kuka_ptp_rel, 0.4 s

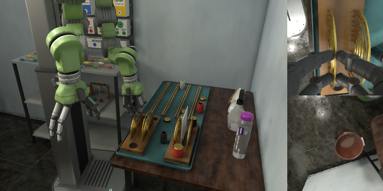R joints 70 -32 85 62 116 152 -15, 202 -536 275, 0 0 -100, 48 88 0, 126, tips 18 -74 147, 18 74 147, -18 74 147, -18 -74 147. L joints -62 9 12 82 131 121 9, 322 -186 129, 15 -3 -99, 97 -17 16, 0, tips 18 8 147, 18 -8 146, -18 -8 146, -18 8 146. Torso joints 778. Base. Camera 511 -1138 698, -14 88 -45, 99 16 -1

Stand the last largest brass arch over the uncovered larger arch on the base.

L: PTP_REL {A1 0.01, A2 0.02, A3 -0.04, A4 -0.06, A5 0.08, A6 -0.13, A7 0.07}
L: GRIP(13.6)
L: SET_thumb({thumb_x 0.0, thumb_y 14.0, thumb_z 1.0})
L: SET_index({index_x 0.0, index_y -10.7, index_z 2.4})
L: SET_middle({middle_x 0.0, middle_y -9.9, middle_z 1.9})
L: SET_ring({ring_x 0.0, ring_y 12.5, ring_z 1.5})
